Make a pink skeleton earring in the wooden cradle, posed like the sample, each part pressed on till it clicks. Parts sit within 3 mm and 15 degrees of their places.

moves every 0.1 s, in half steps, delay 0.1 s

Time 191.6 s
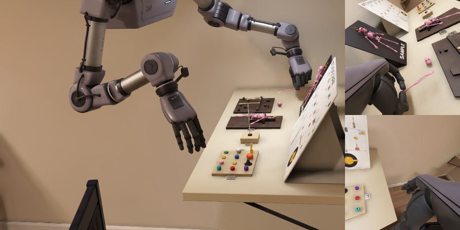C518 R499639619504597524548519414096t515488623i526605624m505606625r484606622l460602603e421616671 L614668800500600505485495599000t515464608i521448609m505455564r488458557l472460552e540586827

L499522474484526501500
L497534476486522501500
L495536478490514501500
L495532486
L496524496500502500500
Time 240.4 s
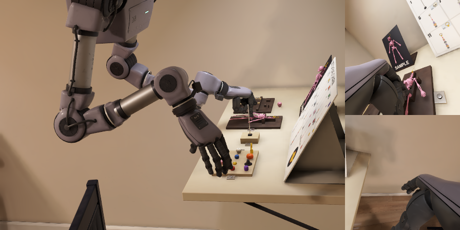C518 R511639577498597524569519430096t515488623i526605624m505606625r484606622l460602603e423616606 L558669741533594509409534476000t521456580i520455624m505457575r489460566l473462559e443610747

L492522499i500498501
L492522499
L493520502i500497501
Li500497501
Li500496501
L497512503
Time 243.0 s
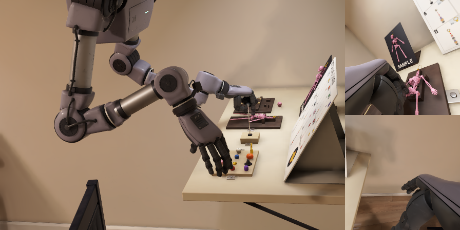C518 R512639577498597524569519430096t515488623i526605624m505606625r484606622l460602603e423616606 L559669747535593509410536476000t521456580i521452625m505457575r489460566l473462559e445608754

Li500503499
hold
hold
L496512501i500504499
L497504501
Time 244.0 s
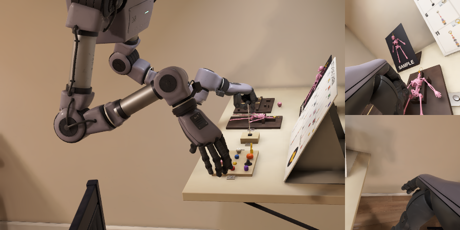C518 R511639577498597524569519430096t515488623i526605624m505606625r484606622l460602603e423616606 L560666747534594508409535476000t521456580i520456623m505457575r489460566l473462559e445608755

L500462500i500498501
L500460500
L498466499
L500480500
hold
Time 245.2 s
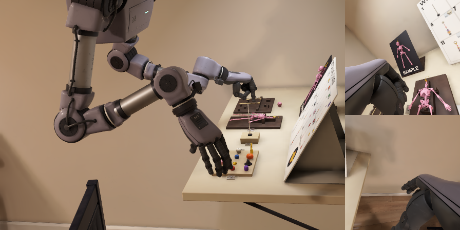C518 R511639577498597524569519430096t515488623i526605624m505606625r484606622l460602603e423616606 L559656747534594509409535476000t521456592i521441628m505457575r489460566l473462559e443606758

Lt496544514i503467495
Lt499527500
hold
Lt500505499
hold
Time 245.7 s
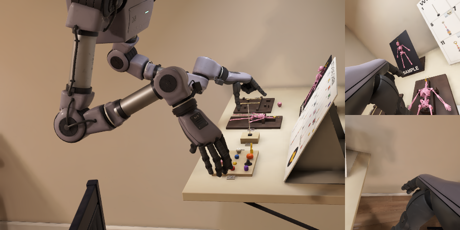C518 R511639577498597524569519430096t515488623i526605624m505606625r484606622l460602603e423616606 L559656747534594509409535476067t515510624i525400626m505457575r489460566l473462559e443606758

hold
L517508520506502496500t500492501i500500499
L534516545512504489500t500489501i500504499
L548520564516506484500t500487501i500506499
L556526573518506483500t500489497i500507499
L564524580515508492500t500489492i499507497
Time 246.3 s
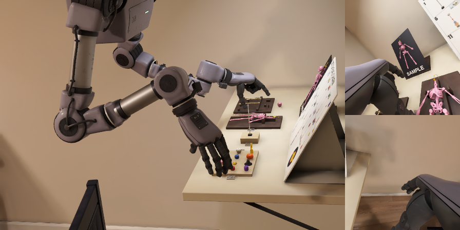C518 R511639577498597524569519430096t515488623i526605624m505606625r484606622l460602603e423616606 L566659756541590515412543481055t515501624i525405626m505457575r489460566l473462559e450604766

L567518583508508507500t500490487i499509493
L558508574501506517500t500490487i499509489
L542504552495504522500t500490492i500509487
L532504538491504527500t500490496i499509491
L529504533491504528500t500492499i499509496
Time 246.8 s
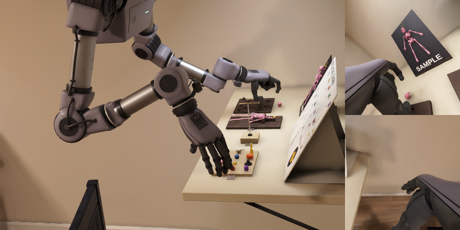C518 R511639577498597524569519430096t515488623i526605624m505606625r484606622l460602603e423616606 L582663776536592517408538489030t515483609i524420614m505457575r489460566l473462559e467601777

L528506530489504532500i499510499
L529510533486504535500i500505500
L530514531487504534500i500504500
L528518530488504530500
L520524521491502522500t500499500
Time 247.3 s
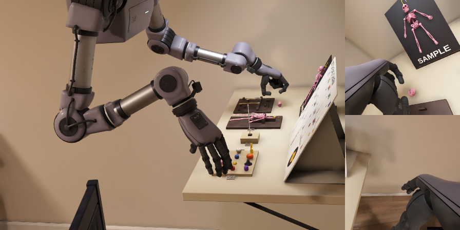C518 R511639577498597524569519430096t515488623i526605624m505606625r484606622l460602603e423616606 L589666785508600505401508491016t516475609i523432610m505457575r489460566l473462559e482598780

L514524515493502515500t500501499i500502499m500500499
L506516506t500498499i500505498m500500497r500500498l500500498
L503506503t500499500i500499500m500500499r500501500l500500501
Lt500499500i500501500r500501500l500500501
Li500497501m500500502r500500501
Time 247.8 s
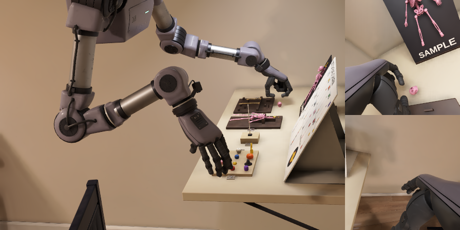C518 R511639577498597524569519430096t515488623i526605624m505606625r484606622l460602603e423616606 L592671789496600499400496492013t516474608i523435609m505457573r489460565l473462559e492598778

hold
L500504494502496501500
L502510488502494501500
L503512484500494500500t500500501
L504512489500494500500
L502514494
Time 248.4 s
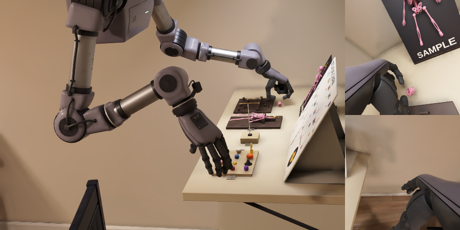C518 R511639576498597524569519430096t515488623i526605624m505606625r484606622l460602603e423616606 L592673787496600500401496489014t516474608i523433610m505456574r489460566l473462560e492600775

L501514498
L500516500
L500518500
L500516500
L500512500
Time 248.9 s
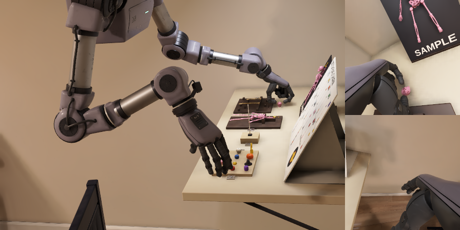C518 R511639577498597524569519430096t515488623i526605624m505606625r484606622l460602603e423616606 L592677786496600500401496487014t516474609i523433610m505456574r489460566l473462560e494603771

L500506500
L500504500
hold
L500502500
hold
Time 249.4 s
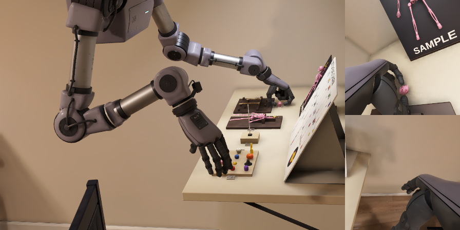C518 R511639577498597524569519430096t515488623i526605624m505606625r484606622l460602603e423616606 L593679786496600500401496487014t516474609i523433610m505456574r489460566l473462560e494603770

hold
Lt500497500i500503500
Lt500495500i500505500
hold
Li500505500
Li500505500
Lt500498500i500505500
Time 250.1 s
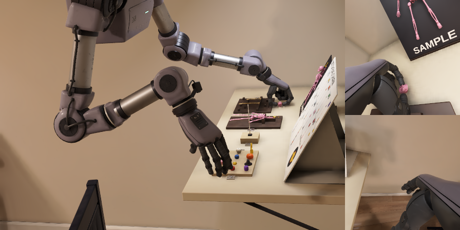C518 R511639577498597524569519430096t515488623i526605624m505606625r484606622l460602603e423616606 L592679786496600500401496487007t516469609i522438610m505456574r489460566l473462560e494603770

Lt500500499i500501499m500500499
Lt501497498i500502498m500500497r500500498l500500498
Li500503497r500500497
Lt501495498i500505498m500500497r500500497l500500497
Lm500500497r500500497
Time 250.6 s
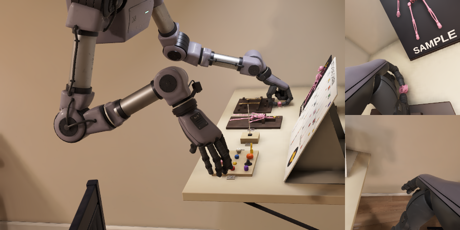C518 R511639577498597524569519430096t515488623i526605624m505606625r484606622l460602603e423616606 L592679786496600500401496487006t516469608i522441609m505456572r489460564l473462558e494603770

Lm500500497r500500497l500500498
Lm500500497r500500497l500500498
L500496500m500500497r500500497l500500498
L500492500
L500486500m500500497r500499497l500499498
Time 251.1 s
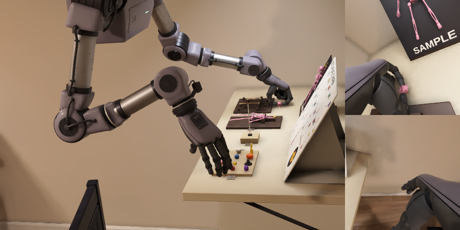C518 R511639577498597524569519430096t515488623i526605624m505606625r484606622l460602603e423616606 L592679786496600500401496487005t516469608i522441609m505456567r489460560l473462555e494603770

L500482500
L500480500
L500480500m500499498r500499499l500499498
L500484500
L500492500
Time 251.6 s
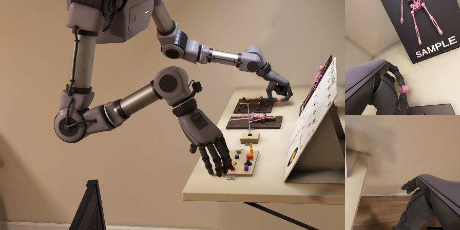C518 R511639577498597524569519430096t515488623i526605624m505606625r484606622l460602603e423616606 L592674786496600500401496487005t516469608i522441609m505456564r488459556l473461553e493602773

hold
hold
L499480497501504498500
L497460491502510494500
L490452480505522485500
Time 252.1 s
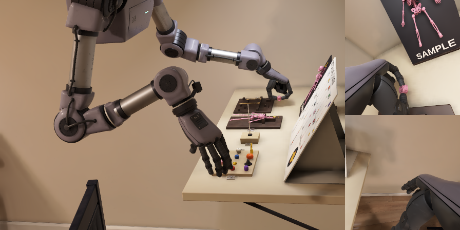C518 R511639576498597524569519430096t515488623i526605624m505606625r484606622l460602603e423616606 L592671785496600500401496488006t516469608i522441609m505455563r488458556l472461551e492600775

L484454465510532476500
L481466456514538471500
L481480454517542468500
L482488452521544469500
L480494451522542471500
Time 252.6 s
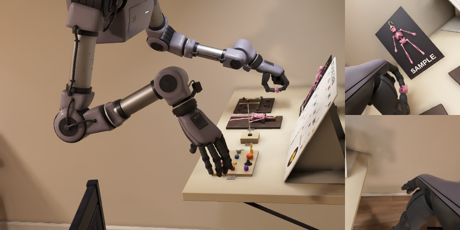C518 R511639577498597524569519430096t515488623i526605624m505606625r484606622l460602603e423616606 L589661777520598509403518519005t516469608i522441609m505455563r488458556l472461551e479595783

L481496449525544475500
L481498449525546481500
L483498450523546489500
L483498450520544496500
L484500446519546506500
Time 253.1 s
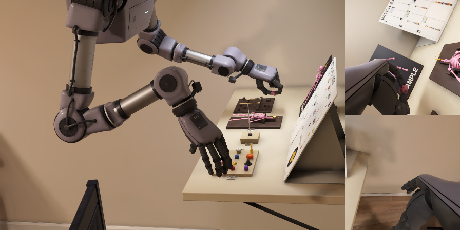C518 R511639577498597524569519430096t515488623i526605624m505606625r484606622l460602603e423616606 L585659763545588517425526561005t516469608i522441609m505455563r488458556l472461551e471597781

L484502446518548516500
L488502448513548525500
L490504448510546533500
L491504451507544536500
L490506455504542539500
